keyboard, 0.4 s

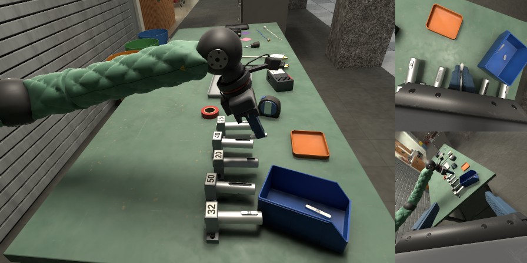R 56 107 -78, 19 48 86, 82 40 -41, 110. L 112 339 467, 40 91 -3, -8 0 -100, 7. Camera 454, -5 57 82, 100 9 0

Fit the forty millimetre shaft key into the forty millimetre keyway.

L> a3 f13 w12 e5 l1 x7
